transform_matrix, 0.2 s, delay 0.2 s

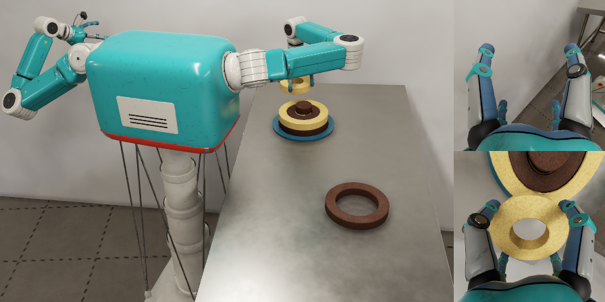R 446 -305 126, 0 0 -100, 5 100 0, 113, tips 0 -63 124, 63 0 123, 0 63 123, -63 0 123. L 293 450 289, 79 -29 -55, -14 -95 29, 126, tips 0 73 123, 73 0 123, 0 -73 123, -73 0 123. Base. Camera -1158 -690 962, 75 33 -57, 35 -93 -7
right matrix: -0.999 0.051 0.000 0.446 0.051 0.999 -0.005 -0.305 -0.001 -0.005 -1.000 0.126; gripper: 0.113; thumb: 0.000 -0.063 0.124; index: 0.063 0.000 0.123; middle: 0.000 0.063 0.123; ring: -0.063 0.000 0.123
left matrix: 0.602 -0.142 0.786 0.293 0.149 -0.947 -0.285 0.450 0.785 0.288 -0.549 0.289; gripper: 0.126; thumb: 0.000 0.073 0.123; index: 0.073 0.000 0.123; middle: 0.000 -0.073 0.123; ring: -0.073 0.000 0.123
base: 0.000 0.000 0.000

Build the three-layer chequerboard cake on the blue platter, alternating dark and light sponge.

right matrix: -0.999 -0.038 -0.006 0.368 -0.038 0.999 0.002 -0.347 0.006 0.002 -1.000 0.154; gripper: 0.098; thumb: 0.000 -0.050 0.125; index: 0.039 0.000 0.125; middle: 0.000 0.039 0.124; ring: -0.038 0.000 0.124
left matrix: 0.601 -0.142 0.786 0.293 0.149 -0.947 -0.284 0.450 0.785 0.288 -0.548 0.289
